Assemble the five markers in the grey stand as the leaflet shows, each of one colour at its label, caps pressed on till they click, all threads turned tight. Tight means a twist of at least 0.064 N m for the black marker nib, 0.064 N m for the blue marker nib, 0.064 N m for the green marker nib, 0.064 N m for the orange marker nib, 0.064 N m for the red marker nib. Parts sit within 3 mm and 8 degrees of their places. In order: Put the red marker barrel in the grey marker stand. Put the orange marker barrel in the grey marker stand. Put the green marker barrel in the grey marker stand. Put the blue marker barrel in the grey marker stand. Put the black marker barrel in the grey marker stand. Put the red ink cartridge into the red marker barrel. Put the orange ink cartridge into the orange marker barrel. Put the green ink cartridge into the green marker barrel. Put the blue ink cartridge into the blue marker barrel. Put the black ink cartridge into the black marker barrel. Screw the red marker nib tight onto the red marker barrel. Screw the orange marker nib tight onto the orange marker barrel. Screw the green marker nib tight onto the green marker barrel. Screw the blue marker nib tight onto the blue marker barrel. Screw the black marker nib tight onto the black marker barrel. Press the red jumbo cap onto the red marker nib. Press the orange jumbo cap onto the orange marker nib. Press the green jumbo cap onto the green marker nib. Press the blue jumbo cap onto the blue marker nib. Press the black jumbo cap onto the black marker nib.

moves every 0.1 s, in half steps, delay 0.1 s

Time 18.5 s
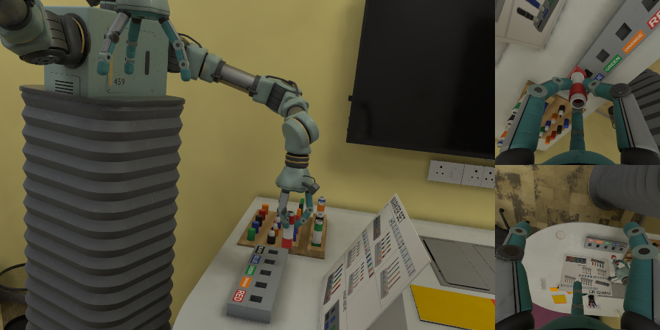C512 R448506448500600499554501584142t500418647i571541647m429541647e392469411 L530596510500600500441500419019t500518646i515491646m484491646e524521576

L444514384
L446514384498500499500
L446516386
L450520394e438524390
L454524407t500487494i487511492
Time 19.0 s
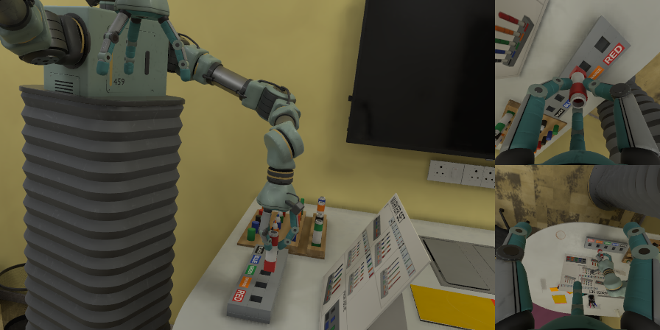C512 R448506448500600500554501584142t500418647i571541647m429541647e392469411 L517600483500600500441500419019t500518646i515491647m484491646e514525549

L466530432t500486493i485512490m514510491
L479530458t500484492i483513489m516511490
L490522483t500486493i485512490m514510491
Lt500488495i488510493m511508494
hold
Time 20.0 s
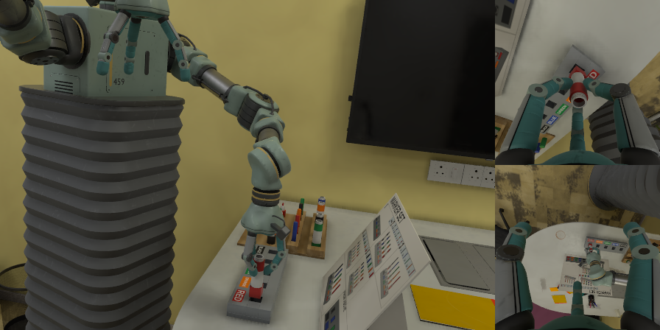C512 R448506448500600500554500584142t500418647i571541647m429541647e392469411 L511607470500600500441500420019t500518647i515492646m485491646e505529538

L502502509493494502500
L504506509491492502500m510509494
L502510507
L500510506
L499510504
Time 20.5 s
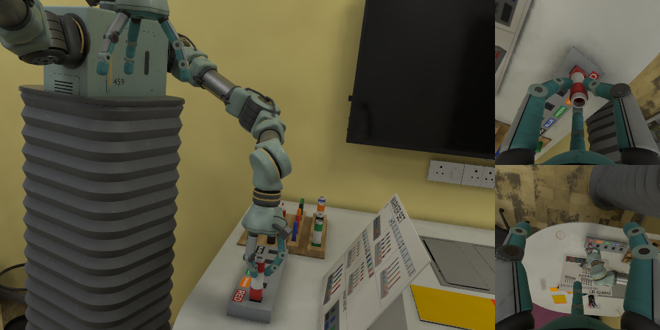C512 R448506448500600500554501584142t500418647i571541647m429541647e392469411 L512609471499600496444496417019t500518647i515492646m484492646e506531541

L498510501
L498510501
L499510504
L501510504
L499510504
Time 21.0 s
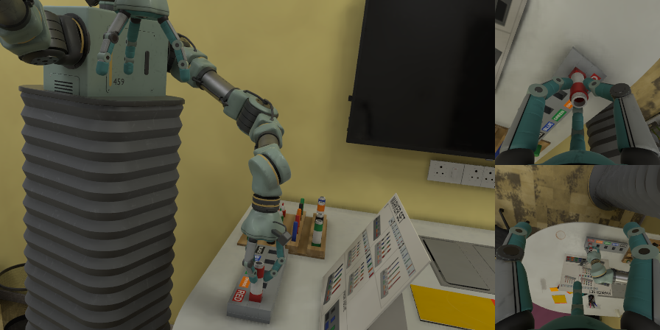C512 R448506448500600500554500584142t500418647i571541647m429541647e392469411 L512612471499600496444496417019t500518647i515492646m484492646e505533541

L499510504
L499510504
L499508504
hold
hold
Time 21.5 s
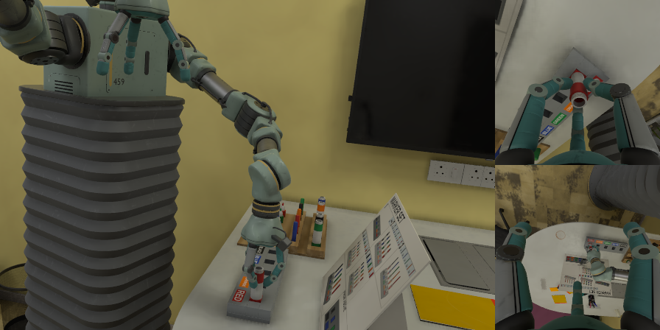C512 R448506448500600500554500584142t500418647i571541647m429541647e392469411 L512614471499600496444496417019t500518647i515492646m484492646e504534540

Li488509493m510508494
Lt500494498i495504498m504504498
Lt500501500i501500500m499500500
Lt500502500i502499500m499499500
Lt500503500i503499500m498499500
Lt500504500i503498500m497498500
Lt500509500i509495500m491495500
Lt500509500i509494500m491495501
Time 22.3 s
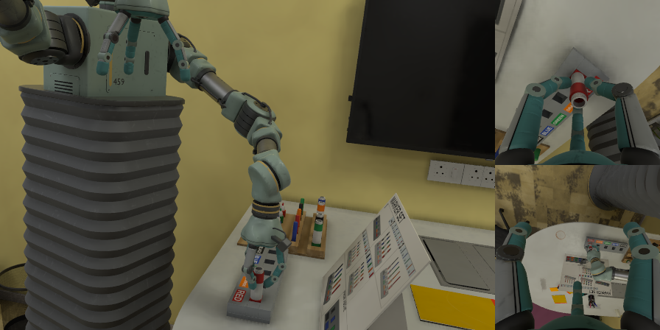C512 R448506448500600500554500584142t500418647i571541647m429541647e392469411 L512615471499600496444496417027t500523647i518490647m481490646e504534540

hold
hold
Lm499499500
hold
hold
L499480504
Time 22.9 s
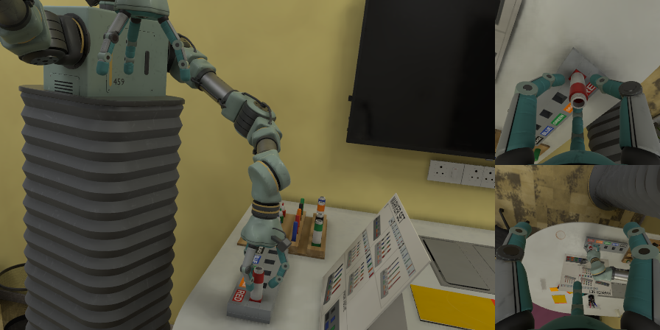C512 R448506448500600500554500584142t500418647i571541647m429541647e392469411 L512615471499600496444496417045t500531647i527485647m474485647e504534540

L499456504
L503428511
L506408523
L517410549
L531428580502500501500e555466574
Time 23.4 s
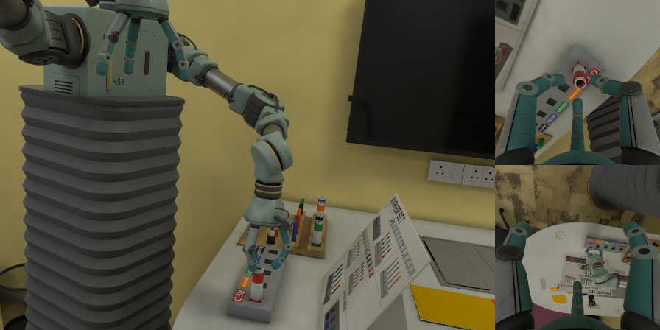C512 R448506448500600500554500584142t500418647i571541647m429541647e392469411 L513600474500600495444496418045t500531647i527485647m474485647e512525546

L543458604
L546480615
L547494618
L547500618502502501500
L547500618
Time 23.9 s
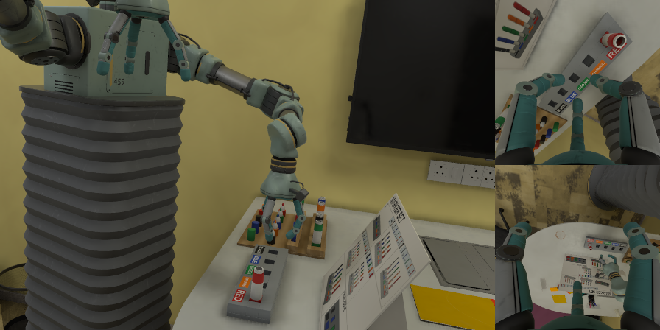C512 R448506448500600500554500584142t500418647i571541647m429541647e392469411 L524595499500600496444497418045t500531647i527485647m474485647e523522570

L547500618
L547500618
L547502618
L547502618502500501500
L547500618
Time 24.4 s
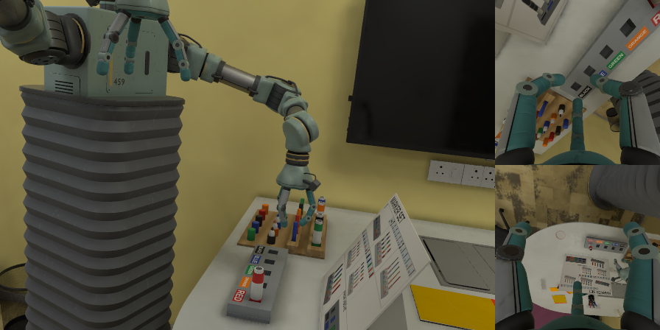C512 R448506448500600500554500584142t500418647i571541647m429541647e392469411 L535595526500600497443497418045t500531647i527485647m474485647e526519595

L548500616e490492591
L548500616502502499500
L546502615
L548500616
L548500616
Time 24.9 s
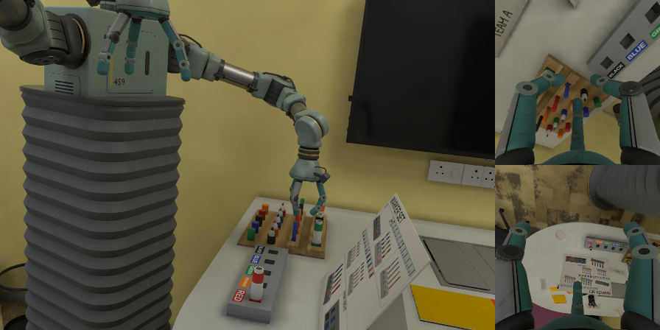C512 R448506448500600500554501584142t500418647i571541647m429541647e392469411 L547596552500600498442499418045t500531647i527485647m474485647e523516617

L548500616
L546500615
L545500617
L545500617502502501500
L548500616
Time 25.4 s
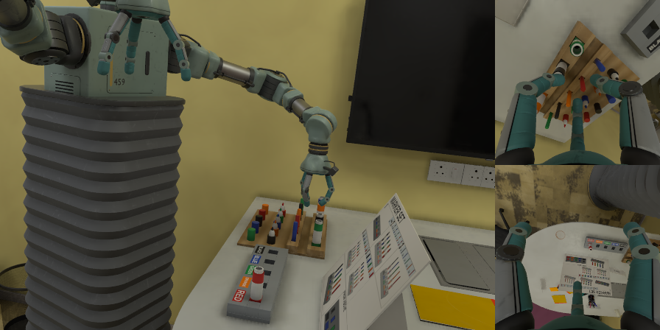C512 R448506448500600499554501584142t500418647i571541647m429541647e392469411 L558597579500600499442499419045t500531647i527485647m474485647e517512632

L548500614
L546502613
L543506608502500499500
L539512601
L531518580
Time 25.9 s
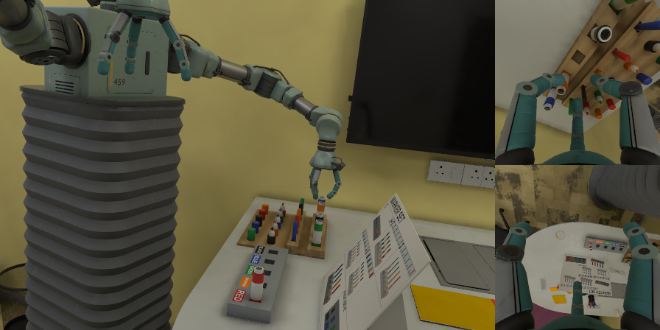C512 R448506448500600499554501584142t500418647i571541647m429541647e392469411 L569599605499600500441499419045t500531647i527485647m474485647e514511638

L520524554501500498500
L509520528
L501510511
hold
hold
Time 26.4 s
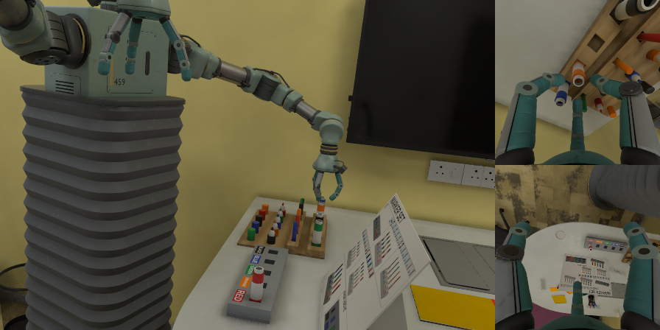C512 R448506448500600499554501584142t500418647i571541647m429541647e392469411 L573603612500600500441500419045t500531647i527485647m474485647e513513638

hold
hold
L497514497t500494500i495503500m504502500
L495530496
L495548496t500494500m504502500
L498552499t500494500i495503500m504502500
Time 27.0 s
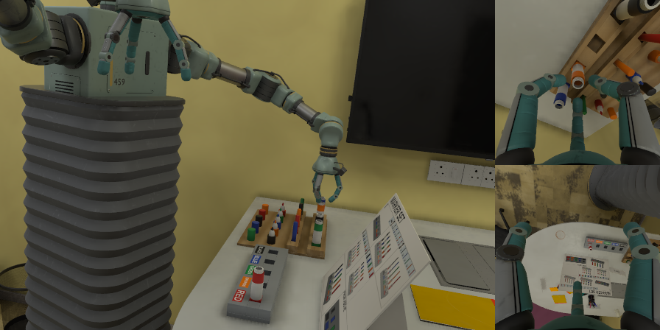C512 R448506448500600499554501584142t500418647i571541647m429541647e392469411 L572606612500600500441500419037t500526647i523487647m476487647e514516636

L496548499t500494500i495503500m504502500
L496534499t500494500i495503500m504502500
Lt500494500i495503500m504503500
Lt500494500i495503500m504503500
L498496499t500496500i495503500m504503500
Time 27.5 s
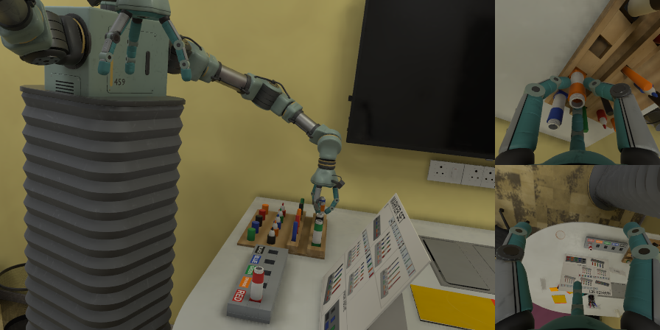C512 R448506448500600499554501584142t500418647i571541647m429541647e392469411 L572615612500600500441500419023t500518647i517490647m481489647e514521633

Lt500496498i495503497m504502498
Lt500490494i487507492m512507493
L498494499t500484491i481511487m519511488
L496474499t500483491i480512487m521511488
L496446499
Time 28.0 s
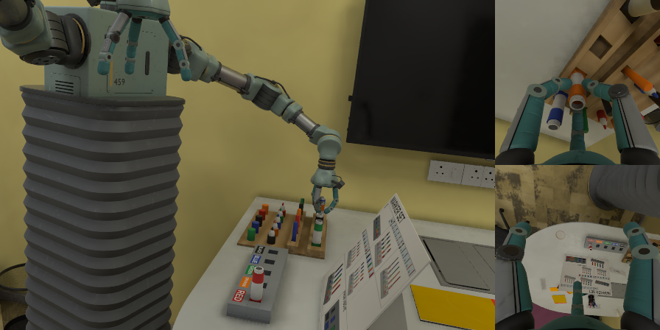C512 R448506448500600499554501584142t500418647i571541647m429541647e392469411 L572615612500600500441500419019t500516646i515491646m483490646e514520633

L496412501i482512489
L497390497
L490380485
L481386465
L468416432
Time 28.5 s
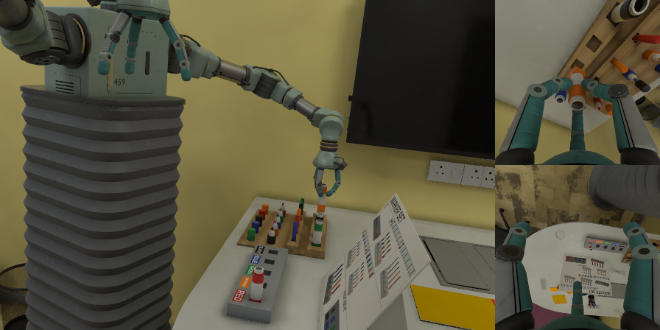C512 R448506448500600499554501584142t500418647i571541647m429541647e392469411 L572594610500600500441500419019t500515646i515491646m483490646e512508642

L455450404
L446484384
L443502379
L443512381
L443516381
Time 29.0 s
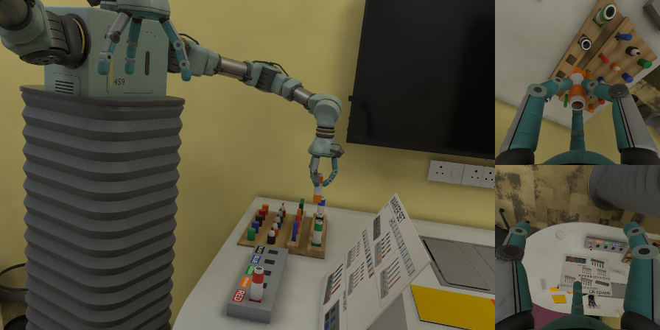C512 R448506448500600499554501584142t500418647i571541647m429541647e392469411 L561587588500600500441500419019t500515646i515491646m483490646e516508636

L443516381
L443514381
L443514381
L445514382
L445516382
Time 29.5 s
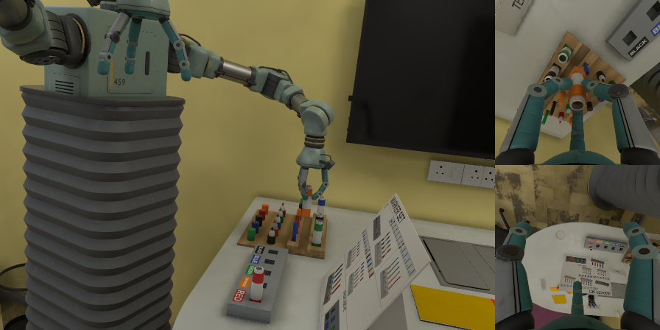C512 R448506448500600499554501584142t500418647i571541647m429541647e392469411 L549591560500600500441500419019t500515646i515491646m483490646e522514621

L445516382
L442516383
L444514384
L444514384
L445514382
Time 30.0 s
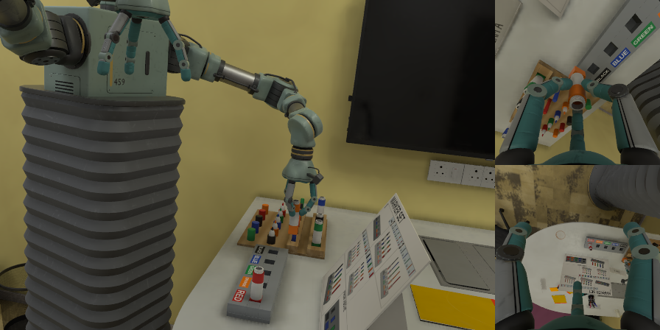C512 R448506448500600499554501584142t500418647i571541647m429541647e392469411 L536595533500600500441500419019t500515646i515491646m483490646e525520598

L445514382
L445514382
L444516384
L446518386
L450522394
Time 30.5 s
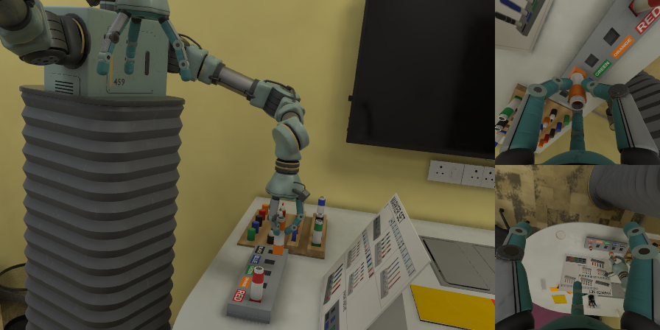C512 R448506448500600500554501584142t500418647i571541647m429541647e392469411 L523599505500600500441500419019t500515646i515491646m483490646e522525571

L455524406
L466530432498502499500
L477530456i481510489m520512488
L489522482
hold
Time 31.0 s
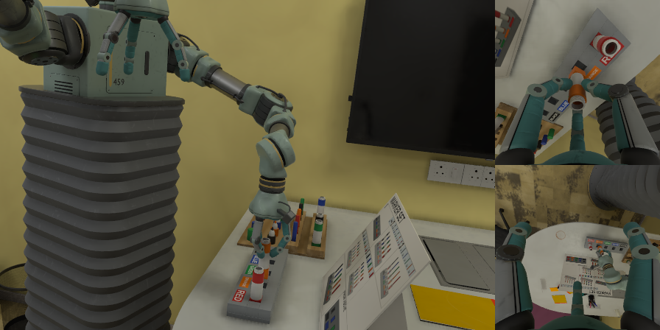C512 R448506448500600500554500584142t500418647i571541647m429541647e392469411 L515606487500600500441500419019t500515646i515491646m483490646e515529555

L499500502
hold
Li482512490m521511488
hold
hold
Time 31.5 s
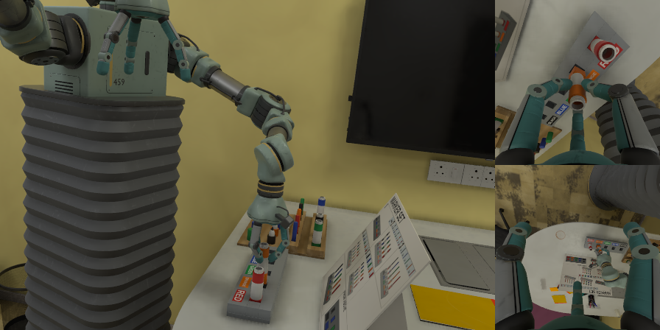C512 R448506448500600500554500584142t500418647i571541647m429541647e392469411 L515607487500600500441500419019t500515646i514491646m483491646e515530555

L500496506
hold
L500498506
hold
hold
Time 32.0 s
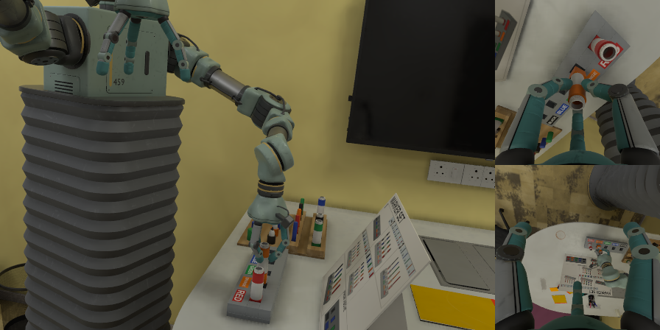C512 R448506448500600500554500584142t500418647i571541647m429541647e392469411 L515607487500600500441500419019t500515646i515491646m483490646e515530556

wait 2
L500500500502508501500
L501504498504514501500
L501506498
L500508500
L499510504
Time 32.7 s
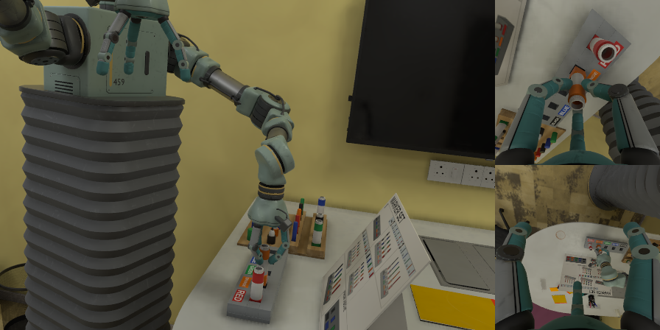C512 R448506448500600500554500584142t500418647i571541647m429541647e392469411 L515608486500600502436501423019t500515646i515491646m483490646e514530554

L499512504
L499512504
L498510501
L497510503
L499510504
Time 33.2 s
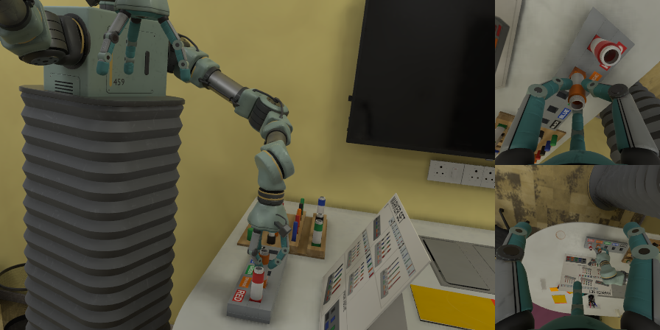C512 R448506448500600500554500584142t500418647i571541647m429541647e392469411 L515612486500600502436501423019t500515646i515491646m483490646e513532553

L501510504
L499510502
L499508502
hold
L499500504
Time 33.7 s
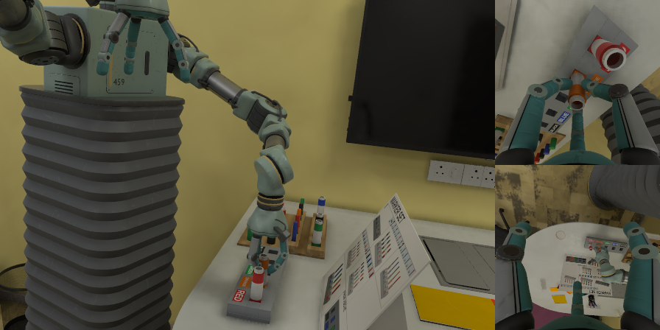C512 R448506448500600500554500584142t500418647i571541647m429541647e392469411 L515614486500600502436501423019t500515646i515491646m483490646e512533553

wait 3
Lt499491496i489507494m514507493
Lt500498499i498501499m502501499
Lt500501500i501499500m499499500
Lt500502500i502499500m498499500
Lt500503500i503499500m497499500
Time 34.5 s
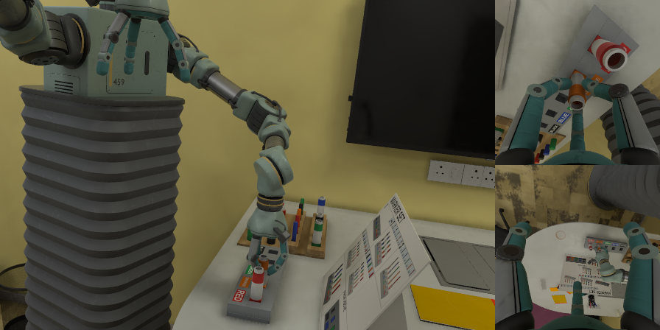C512 R448506448500600500554500584142t500418647i571541647m429541647e392469411 L515615487500600501436501423023t500517647i516490647m481489647e512533553

Lt500508500i505497500m495497500
Lt500513500i510495500m490494500
Lm493496500
Lm497498500
hold
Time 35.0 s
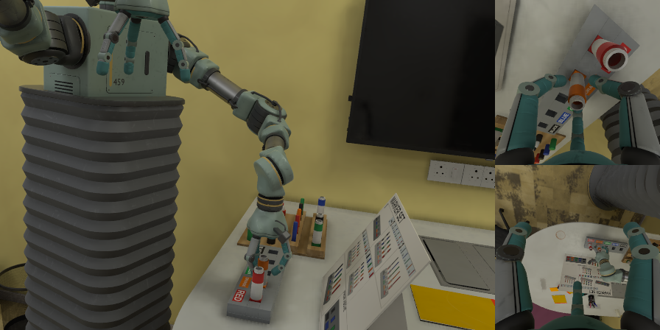C512 R448506448500600500554500584142t500418647i571541647m429541647e392469411 L515615487500600502436501423045t500530647i526485647m473485646e512533553

L499490504
L499470502
L501444504e515476506
L504416509e523462513
L514406525e533450528
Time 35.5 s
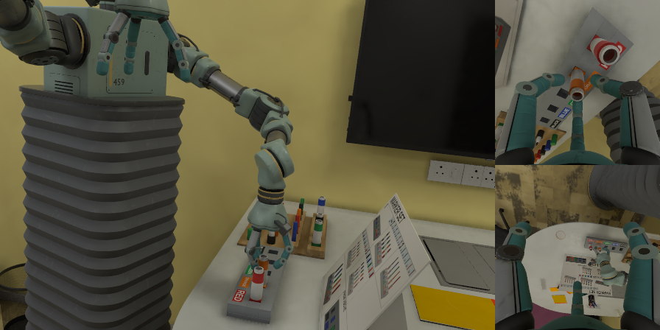C512 R448506448500600500554500584142t500418647i571541647m429541647e392469411 L516607487500600501436501423046t500531647i527485647m473485646e515529555

L529416552e539450551
L544440579500498500500
L553466597
L560486603500496500500
L562498603
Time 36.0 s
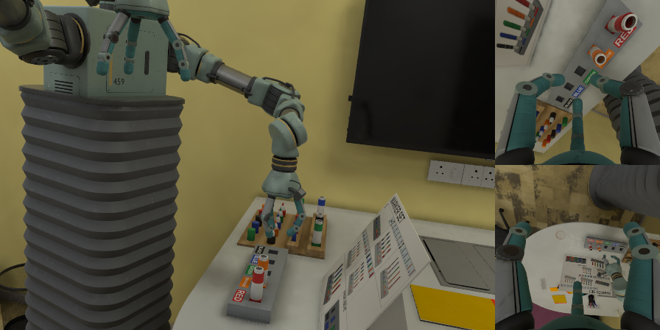C512 R448506448500600500554500584142t500418647i571541647m429541647e392469411 L526594503500600501437501422046t500531647i527485647m473485646e524520572

L560502603500498500500
L560504603500498500500
L559504605
L560504603500498500500
L560504603500498500500
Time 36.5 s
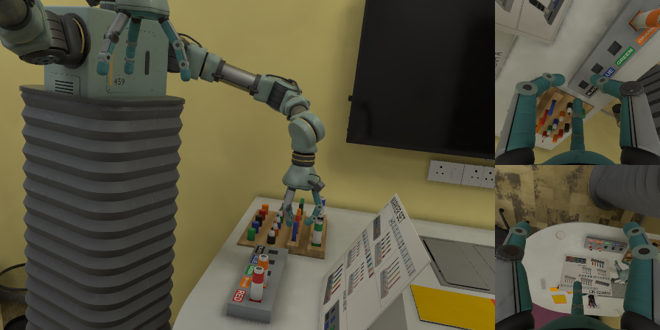C512 R448506448500600500554500584142t500418647i571541647m429541647e392469411 L540595527500600501438501421046t500531647i527485647m473485646e526518593

L562504603
L560504603500496500500
L560504603e487502565
L558508600e488502555
L554514593498498499500
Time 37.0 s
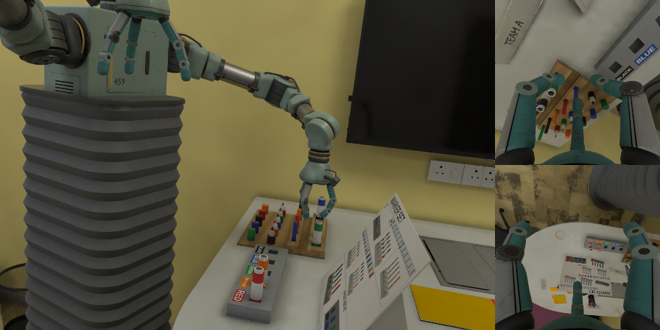C512 R448506448500600500554501584142t500418647i571541647m429541647e392469411 L554597550500600501440500420046t500531647i527485647m473485646e524517610

L546520578
L531524557
L517524534501498498500
hold
L501504504
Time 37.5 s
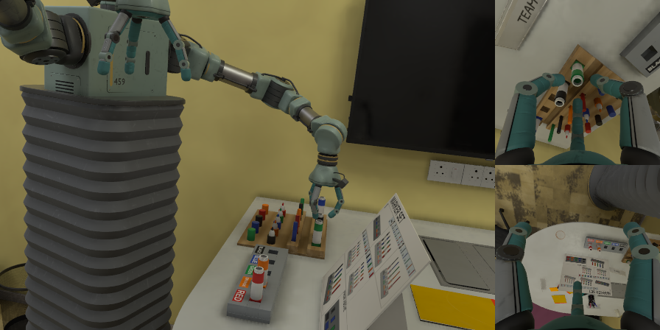C512 R448506448500600499554501584142t500418647i571541647m429541647e392469411 L562603562500600500441500419046t500531647i527485647m473485646e522518616

L498498499500500500500
hold
hold
L496512499t500495500i495502500m504502500
L494530498
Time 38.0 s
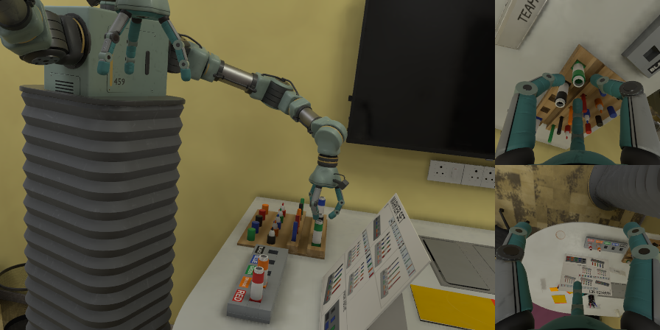C512 R448506448500600499554501584142t500418647i571541647m429541647e392469411 L562603562500600500441500419044t500530647i526485647m474485646e522519616

L494548498t500495500i495503500m504502500
L496554499t500495500i495503500m504502500
L496546499t500495500i496503500m504502500
L498534501t500495500i495503500m504502500
L498516501t500495500i495503500m504502500
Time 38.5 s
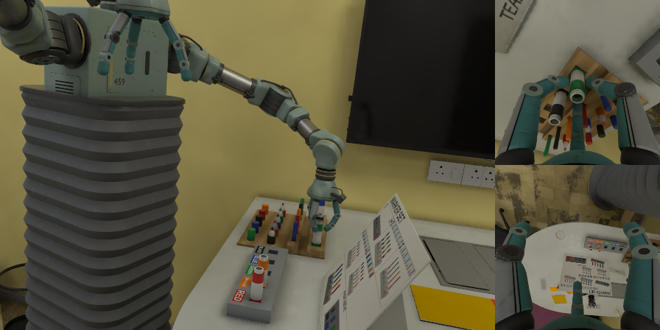C512 R448506448500600500554501584142t500418647i571541647m429541647e392469411 L561614562500600500441500419029t500522647i519489647m480488646e521525612

Lt500495500i495503500m504502500
Lt500495500i495503500m504502500
Lt500499500i499501500m504503500
Lt500495498i492505496m507504497
Lt500488494i485509491m514509492
Lt500483491i479512486m520512487
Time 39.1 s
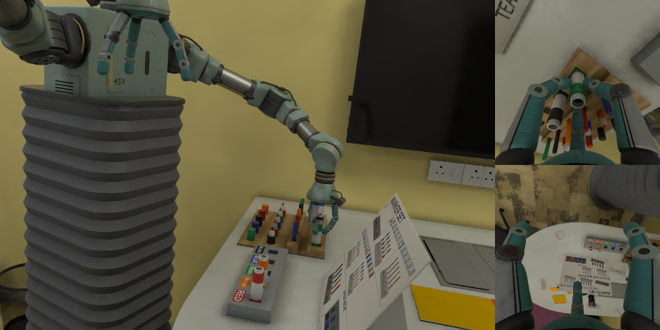C512 R448506448500600499554501584142t500418647i571541647m429541647e392469411 L561615562500600500441500419021t500518647i515491647m483490647e521525612

L496498499i480511487m519511488
Li481511488
Lt500487493i484510491m515509491
Lt500489495i488509493m512508493
hold
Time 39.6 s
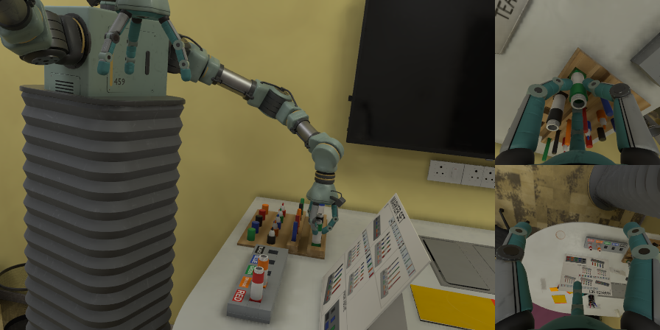C512 R448506448500600500554501584142t500418647i571541647m429541647e392469411 L561615562500600500441500419019t500517646i514491646m484490646e521525612

hold
L498474499
L496448499
L492418491
L483406478
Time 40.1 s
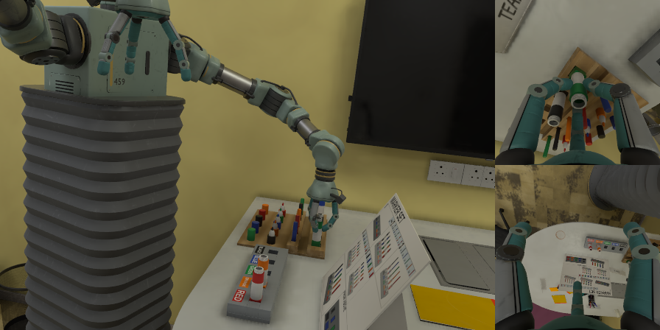C512 R448506448500600500554501584142t500418647i571541647m429541647e392469411 L561610562500600500441500419019t500518646i514492646m484491646e522521614

L464416452
L443442425
L429472407
L425494399
L425506399
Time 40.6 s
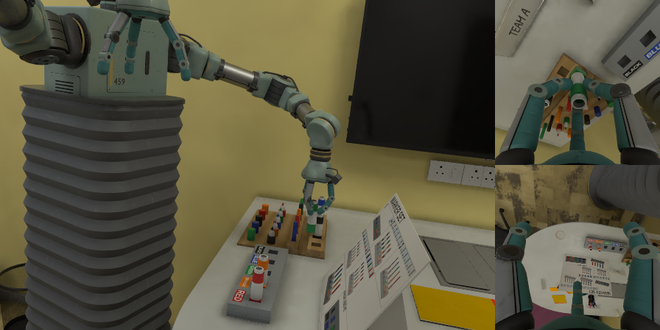C512 R448506448500600499554501584142t500418647i571541647m429541647e392469411 L551596547500600500441500419019t500518646i514492646m484491646e525517608

L423510399
L425510401
L425510401
L425510401
L427512402e488532405
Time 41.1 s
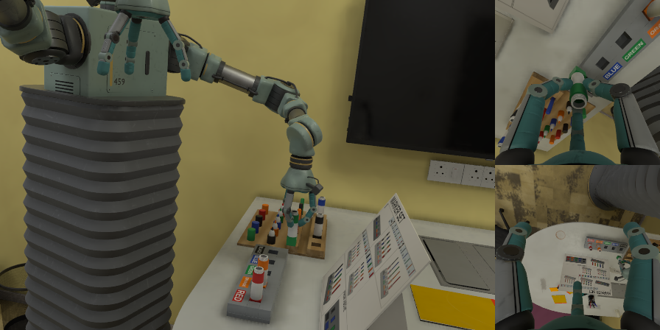C512 R448506448500600500554501584142t500418647i571541647m429541647e392469411 L534599524500600500441500419019t500518646i514492646m484491646e525522589

L431518407
L439524418
L455528441
L469528464
L486520485i488509493m511509493
